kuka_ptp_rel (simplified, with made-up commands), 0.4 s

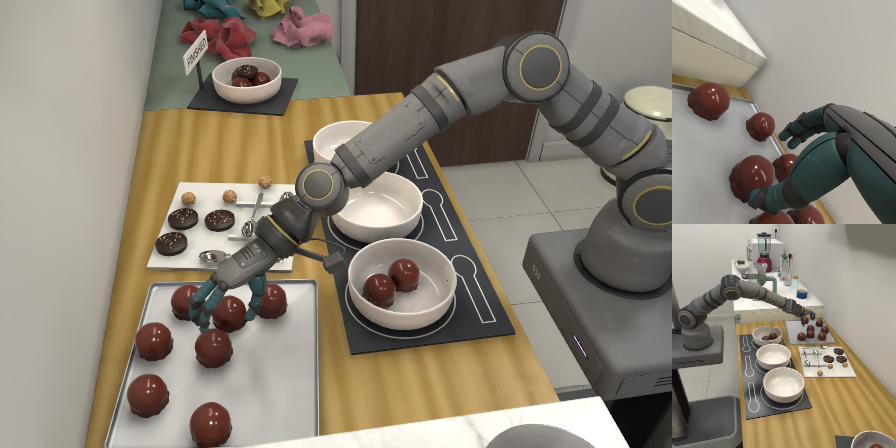R joints 28 48 36 81 28 9 -62, 680 53 76, 30 13 -94, 86 38 33, 58, tips 13 4 104, 18 75 105, 3 75 105. Torso joints 488. Base. Camera 625 615 697, -13 -76 -64, -99 16 0

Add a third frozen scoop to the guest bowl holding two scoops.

PTP_REL {A1 -1.84, A2 3.88, A3 -1.05, A4 -4.00, A5 -0.78, A6 0.07, A7 -0.39}
GRIP(58.6)
